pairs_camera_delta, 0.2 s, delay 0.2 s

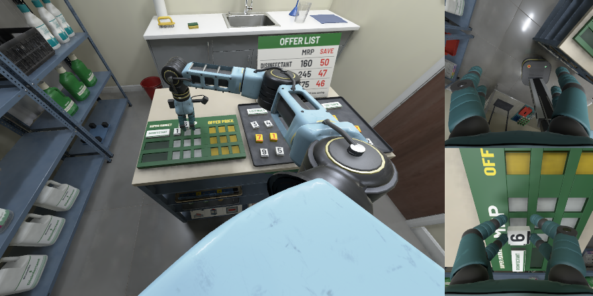R -142 -104 632, 0 58 82, 12 81 -57, 35, tips 19 -26 131, 19 25 131, -19 26 131, -19 -26 131. L -478 87 245, 0 58 81, 77 -52 37, 112, tips 19 66 131, 19 -66 131, -19 -66 131, -19 66 131. Base. Head -40 54. Camera 528, 0 -58 -81

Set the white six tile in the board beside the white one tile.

R: position x=-4 y=+1 z=+0 rotation rx=+0.0 ry=+0.2 rz=-0.2 grip=+1 thumb thumb_x=+0 thumb_y=+0 thumb_z=-1 index index_x=+0 index_y=+1 index_z=-1 middle middle_x=+0 middle_y=-8 middle_z=-2 ring ring_x=+0 ring_y=+9 ring_z=-2 | L: position x=-4 y=+2 z=+1 rotation rx=+0.0 ry=+0.1 rz=-0.1 | base forward=+0 left=+0 turn_left=+0.0
